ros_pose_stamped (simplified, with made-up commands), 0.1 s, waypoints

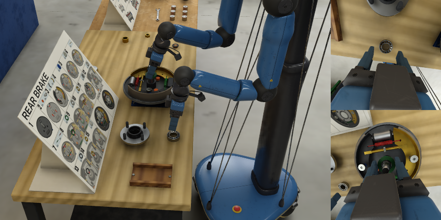R 472 -129 992, 33 -9 -94, -25 -97 0, 50. L 427 175 951, 17 -4 -99, -26 -97 0, 66. Base. Camera 677 1421 2038, -13 -77 -63, -98 18 -1
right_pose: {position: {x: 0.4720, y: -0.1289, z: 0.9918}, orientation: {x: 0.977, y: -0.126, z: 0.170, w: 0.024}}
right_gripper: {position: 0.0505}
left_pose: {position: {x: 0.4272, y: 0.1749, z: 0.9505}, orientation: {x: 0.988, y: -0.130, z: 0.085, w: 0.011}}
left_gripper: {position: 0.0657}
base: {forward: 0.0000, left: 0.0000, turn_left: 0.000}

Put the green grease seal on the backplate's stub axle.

right_pose: {position: {x: 0.4714, y: -0.1288, z: 0.9802}, orientation: {x: 0.977, y: -0.128, z: 0.171, w: 0.021}}
right_gripper: {position: 0.0412}
left_pose: {position: {x: 0.4274, y: 0.1751, z: 0.9507}, orientation: {x: 0.988, y: -0.130, z: 0.085, w: 0.011}}
base: {forward: 0.0003, left: 0.0000, turn_left: 0.000}
